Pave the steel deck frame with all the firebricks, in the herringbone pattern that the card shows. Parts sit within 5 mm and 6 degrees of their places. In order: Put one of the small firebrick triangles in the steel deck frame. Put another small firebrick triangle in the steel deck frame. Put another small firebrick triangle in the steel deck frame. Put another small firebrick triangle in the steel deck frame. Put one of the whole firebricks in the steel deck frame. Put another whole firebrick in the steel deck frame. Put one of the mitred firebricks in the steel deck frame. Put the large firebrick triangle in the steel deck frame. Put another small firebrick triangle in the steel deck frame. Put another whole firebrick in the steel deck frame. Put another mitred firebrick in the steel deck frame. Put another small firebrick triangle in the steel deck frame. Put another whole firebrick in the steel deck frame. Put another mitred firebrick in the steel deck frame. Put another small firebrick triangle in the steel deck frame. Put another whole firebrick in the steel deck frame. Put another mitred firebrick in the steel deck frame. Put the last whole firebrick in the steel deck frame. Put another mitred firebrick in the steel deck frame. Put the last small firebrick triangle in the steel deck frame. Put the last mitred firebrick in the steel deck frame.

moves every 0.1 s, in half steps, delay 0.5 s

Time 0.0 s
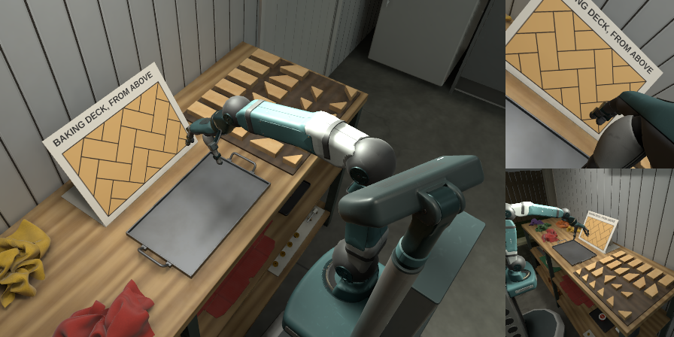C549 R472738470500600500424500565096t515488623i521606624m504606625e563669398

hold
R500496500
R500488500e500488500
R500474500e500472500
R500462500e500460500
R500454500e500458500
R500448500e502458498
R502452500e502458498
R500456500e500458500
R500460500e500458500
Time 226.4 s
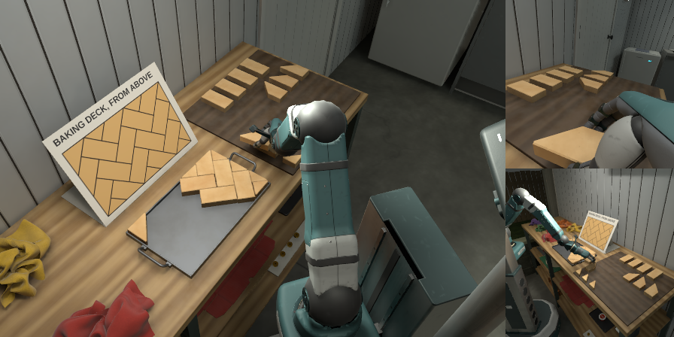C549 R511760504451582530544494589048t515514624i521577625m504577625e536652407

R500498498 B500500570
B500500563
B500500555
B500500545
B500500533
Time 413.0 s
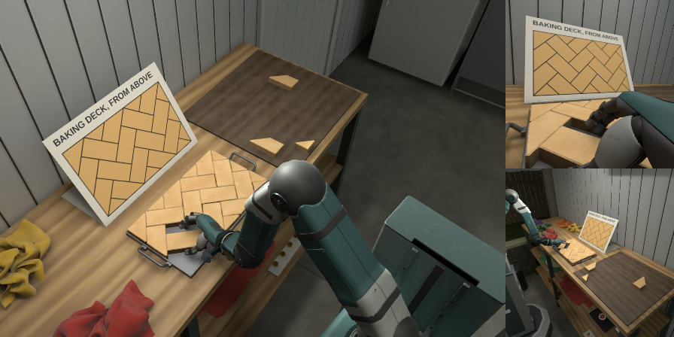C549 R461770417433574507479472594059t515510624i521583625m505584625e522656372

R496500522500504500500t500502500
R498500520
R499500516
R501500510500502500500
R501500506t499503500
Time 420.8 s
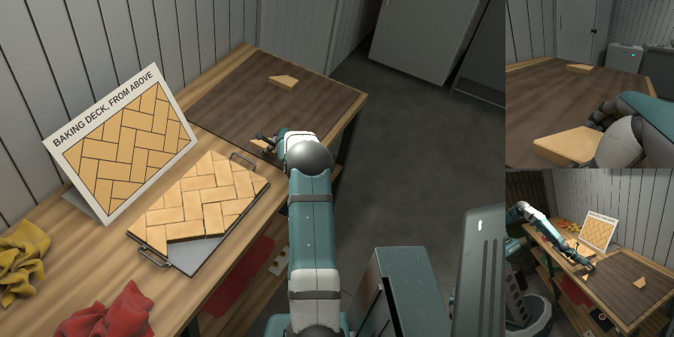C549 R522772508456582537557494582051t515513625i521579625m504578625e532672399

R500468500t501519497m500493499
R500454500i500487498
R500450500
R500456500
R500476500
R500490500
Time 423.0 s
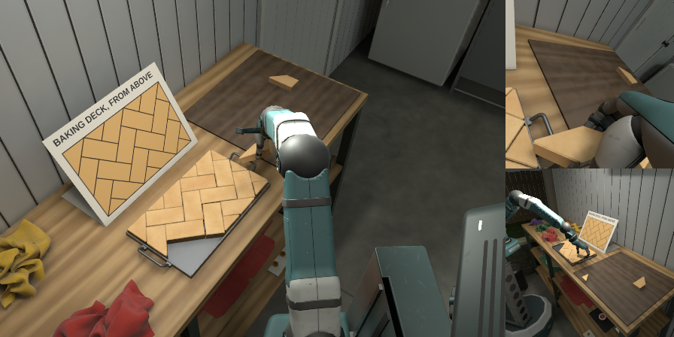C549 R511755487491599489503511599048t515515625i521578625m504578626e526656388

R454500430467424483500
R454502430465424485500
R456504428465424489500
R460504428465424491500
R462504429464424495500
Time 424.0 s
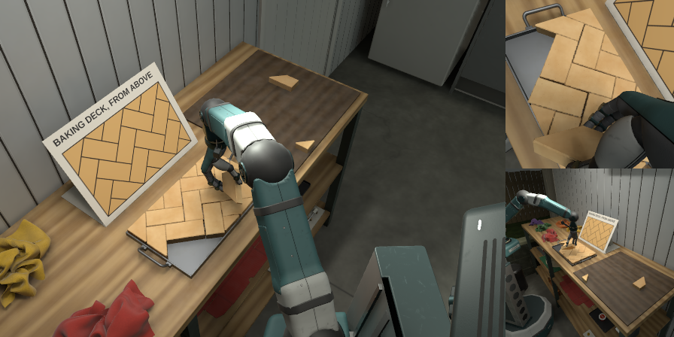C549 R490753450562575478425565510048t516515625i521578625m504578626e509659386

R468512431453430504500
R467514433451434506500
R469514437453440506500
R473514444457448506500
R476512450459454507500
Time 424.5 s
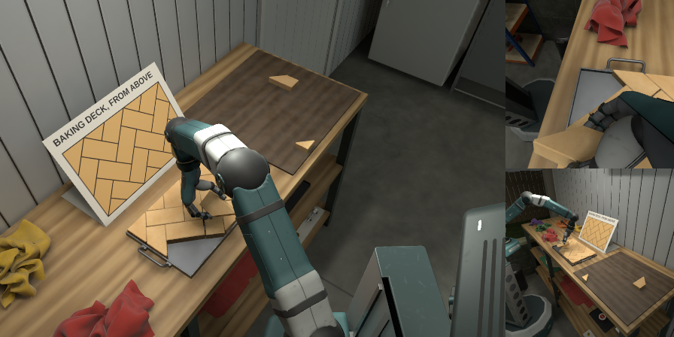C549 R479755432570571500443555439048t515515624i521578625m504578626e498663384

R478510454459458507500
R483508464467468505500t503519497
R490506477480480502500
R497502490490492501500
hold
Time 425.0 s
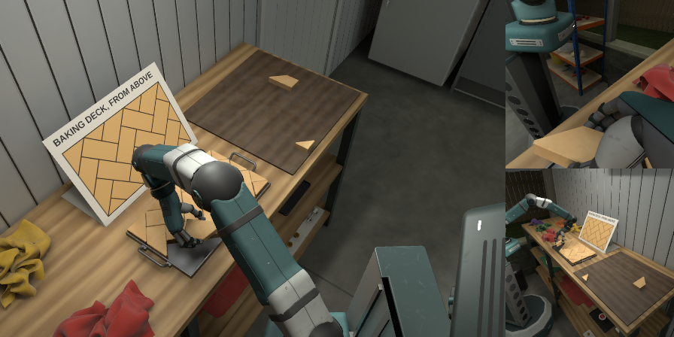C549 R470759415562578508490518402048t514515624i521578625m504578626e486668381

hold
R502512500
R502526500
R502532500
R500532500
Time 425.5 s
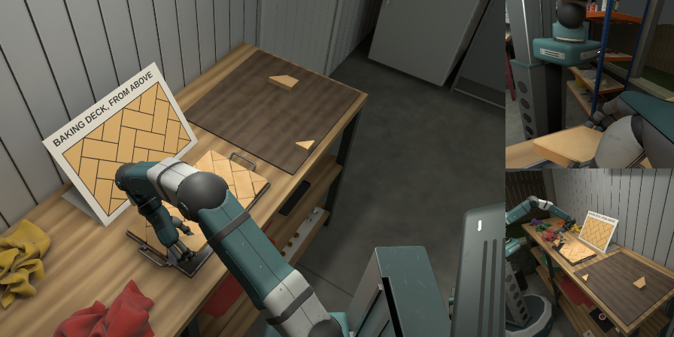C549 R466761406557582504515494401048t515515624i521578625m504578626e480673379

R500530500
R500526500500500502500
R500520500
R500514500
R500508500500500500500
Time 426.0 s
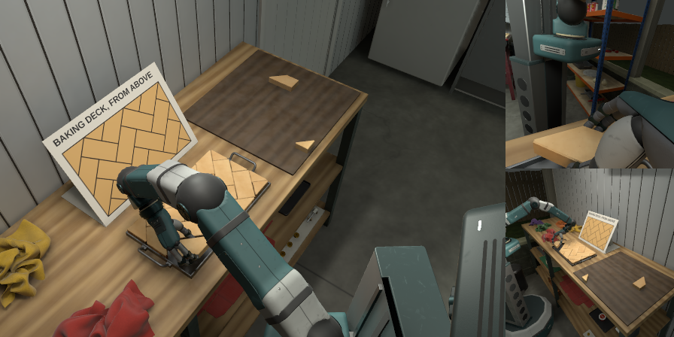C549 R466766406557582503515494401048t515515624i521578625m504578625e480675380

hold
hold
Rt500510499i500494499m500496499
Rt499500500i500499500m500499500
Rt500498500i500502500m500502500
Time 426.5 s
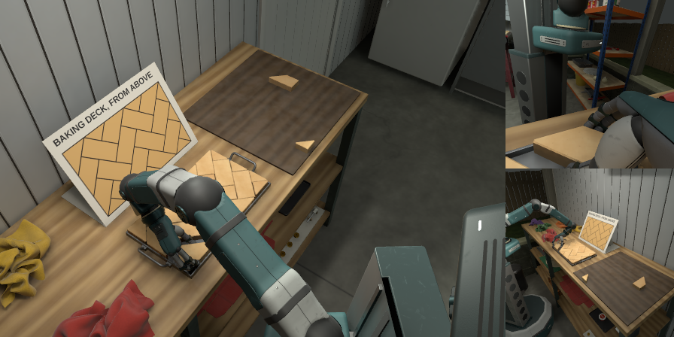C549 R466772406557582504515494401048t515515624i521578625m504578625e478679381

Rt500496500i500504500m500504500
Rt500496500i500505500m500505500
Ri500503500
hold
Ri500503500
R500492498
R500474498
R497464494498496502500i500501500
R491464485494490505500t500501500
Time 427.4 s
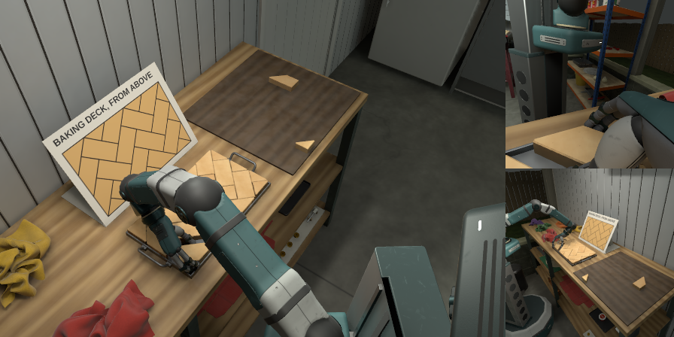C549 R466773406557582503515494401058t515509624i521581625m504583625e478679381

R480474472489480509500i500499500
R469482457485470515500
R468494453483466515500
R473504464485472513500
R484518479489482509500
R495532492
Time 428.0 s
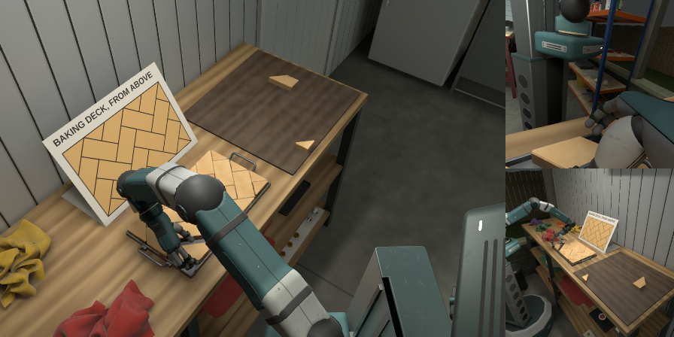C549 R465766405555583504519492402059t515509624i521584625m504583625e479675379

R506532502
R515518509500504500500
R521504514500506500500
R520500520500508500500
R516500523500508500500
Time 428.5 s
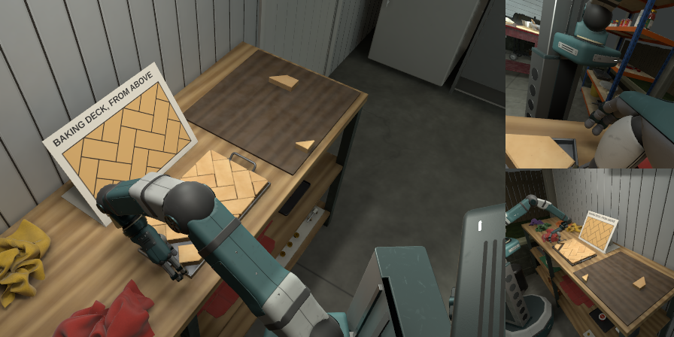C549 R458766395544590505544484411058t515510624i521583625m504583625e475672371

R514500523500508500500
R513500517500506500500t502500500
R509500513500504500500
R505500508500504500500
R504500504t503501500
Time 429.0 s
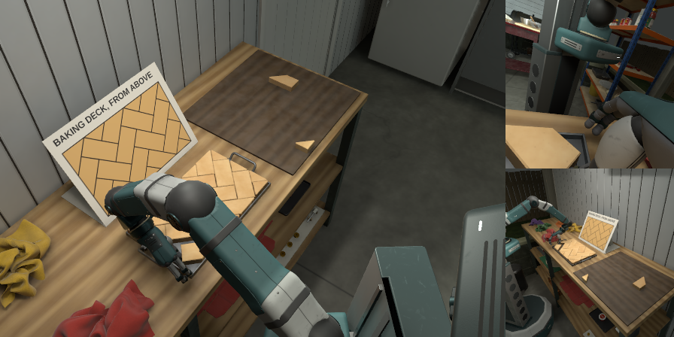C549 R461770397544590503541483410058t514510624i521583625m504583625e476674374

R500494500
R498480498500500500500
R490466495500498500500
R481460490500494500500
R471464486500492500500t499500500
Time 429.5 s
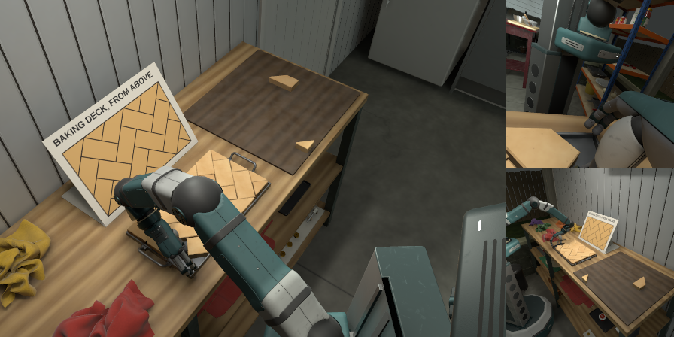C549 R464771402544590501536483408058t514510624i521583625m504583625e478675378

R465474481500490500500
R471484484500492500500
R487494493
hold
hold
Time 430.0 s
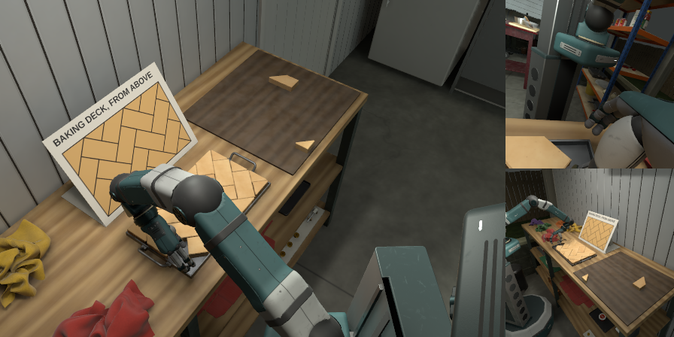C549 R462764401544590502538484409058t516511624i521583625m504583625e478672375

hold
R511494515500504500500t500505500i500494500m500495500
R526484530502510502500i500490500
R546474554505518506500t500505500i500495500m500495500
R562466571507524509500t500504500i500495500m500495500
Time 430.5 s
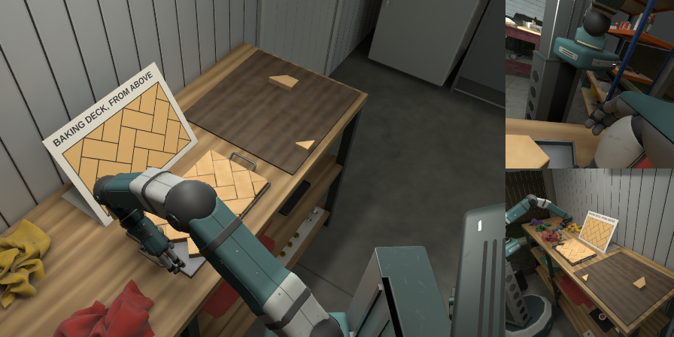C549 R456761398543590504543484411058t515511624i521583625m504583625e476671372

R573460584507526511500t500504500m500495500
R577456589509528511500t500504500m500496500
R577454591511530509500t499500500m500499500
R577456589511528507500t500505499i500496499m500498499
R571458582509524507500t500502500i500499500m500499500
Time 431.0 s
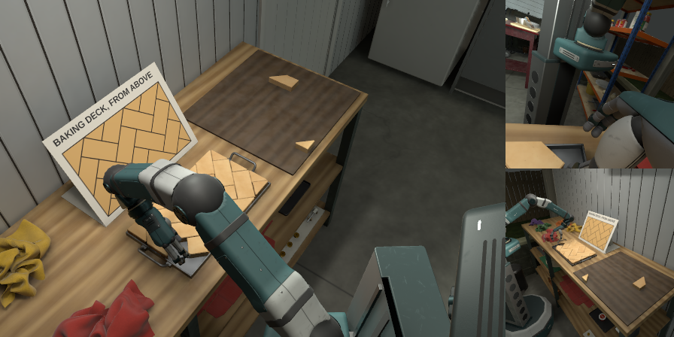C549 R461758405542591503536486408047t515515624i521576625m504579625e481668375

R562462573510520505500t500505500i500497500m500498500
R546472556508516503500t500500501i500502500m500500501
R527482536506510502500t500499500i500502500m500501500
R511490517m500501500
R500496504502502500500
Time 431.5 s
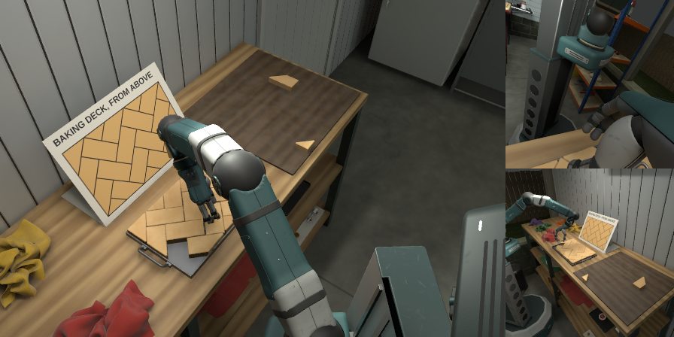C549 R483746428533594501511497401039t515519624i521572625m504574625e499663385

hold
hold
hold
R500500498
B500500503
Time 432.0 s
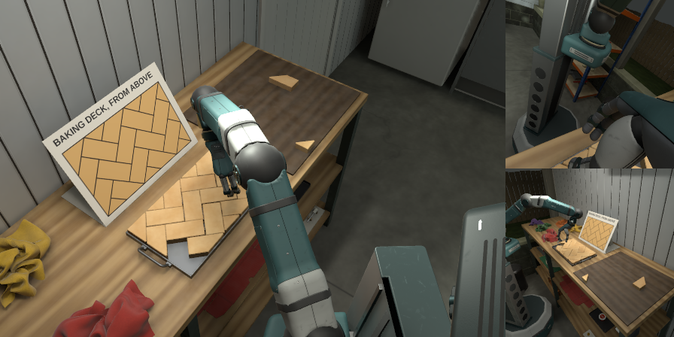C549 R495740442530595502499502400037t515521624i521573625m504573625e507665390

B500500511
B500500523
B500500536
R496500498 B500500548
B500500558
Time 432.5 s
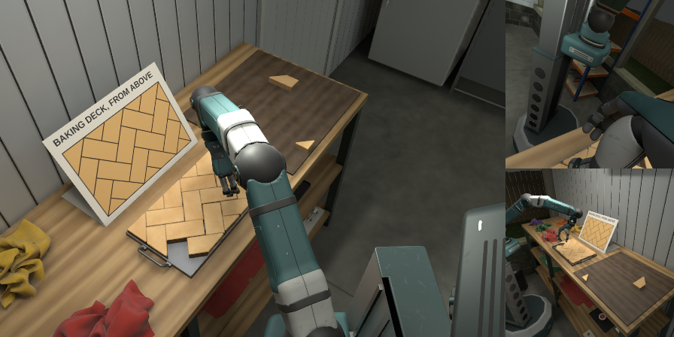C549 R494740442530595502499503400038t515520624i521573625m504573625e507664390

B500500565
R498500500500500500500 B500500571
B500500575
B500500578
B500500578
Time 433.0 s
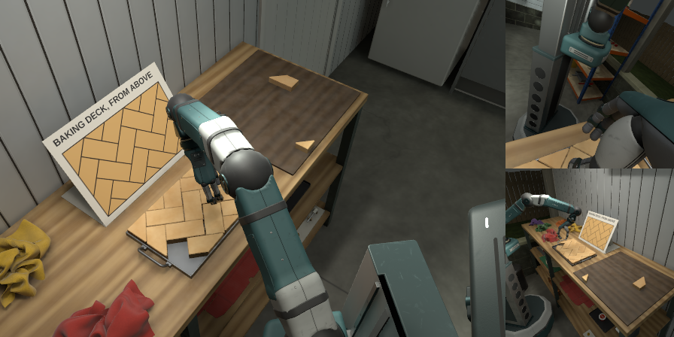C549 R480740434530595506511503401038t515520624i521573625m504573625e501664385

B500500576
B500500571
B500500565
B500500558
B500500549
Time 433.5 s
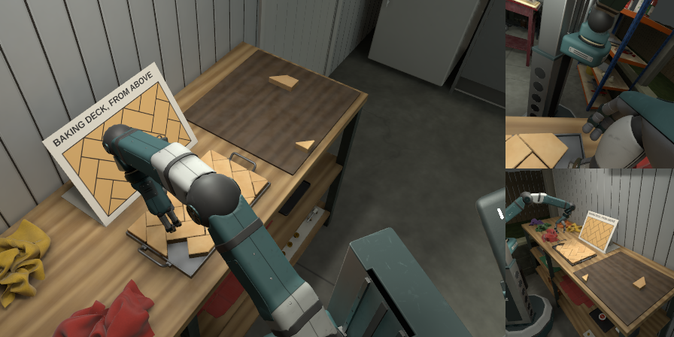C549 R453740412527595514537503407038t515520624i521573625m504573625e486665371

R502500502 B500500538
B500500525
B500500513
R502498502 B498500504
B493500500
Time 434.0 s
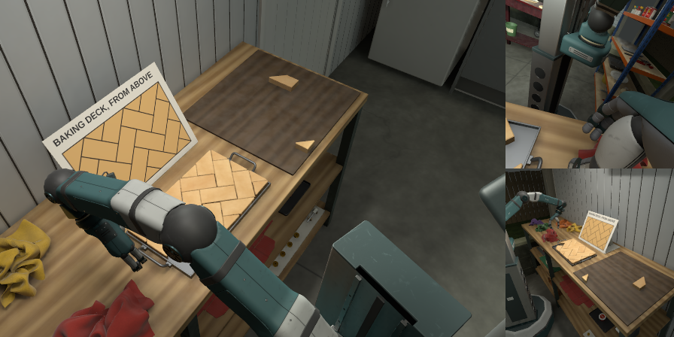C549 R435740386523595520559503419038t515520624i521573625m504573625e477665353

B487500500
B480500500
R502500502 B472500501
B465500502
B460500503
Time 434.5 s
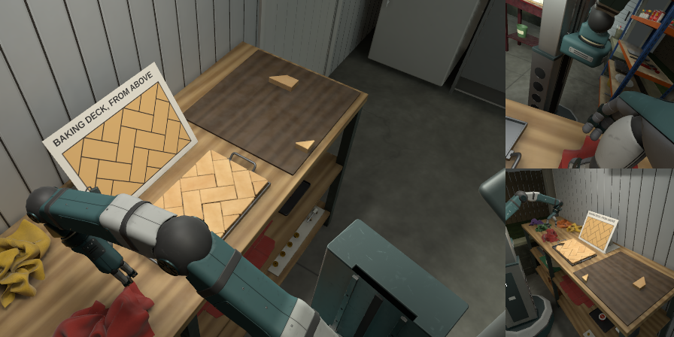C549 R431740379521595522564503423038t515520624i521573625m504573625e475664348

B454500503
B449500503
B444500504
B439500504
B435500504
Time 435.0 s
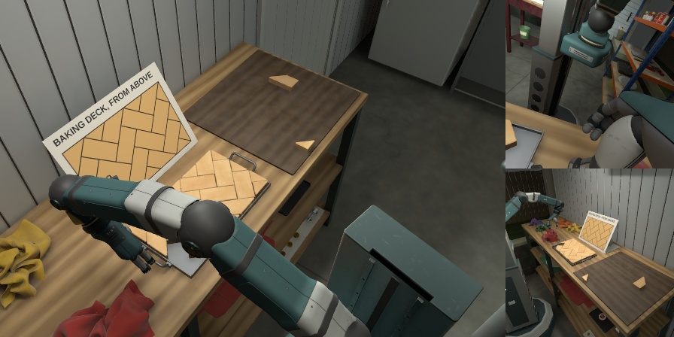C549 R442740388521595521564503424038t515520624i521573625m504573625e484664356

B432500505
B431499505
B429499505
B427500503
B426500503
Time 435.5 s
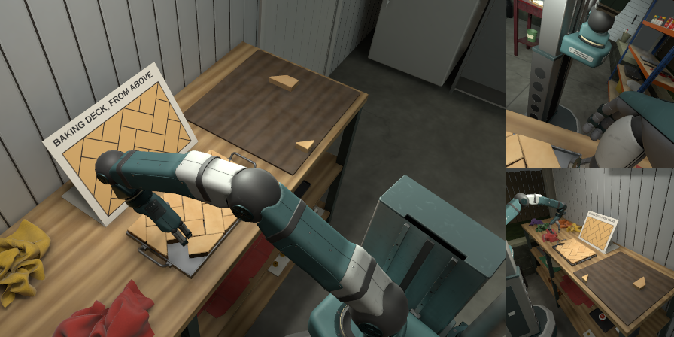C549 R463740407521595522565503424038t515520624i521573625m504573625e504664374

B426500505
B427499506
B429499505
B431500503
B434500502
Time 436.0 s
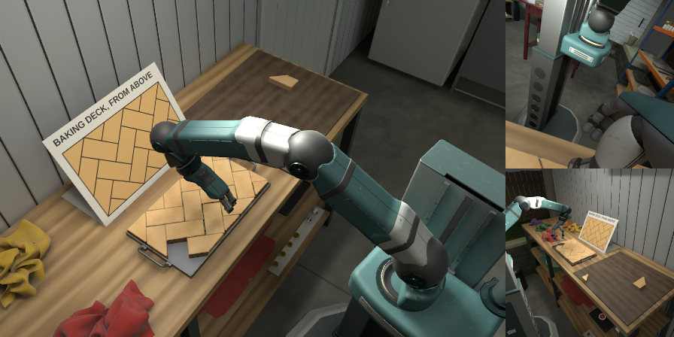C549 R490740431521595522567503425038t515520624i521573625m504573625e531664399

B438500504
B441500504
B446500504
B451500504
B457500503
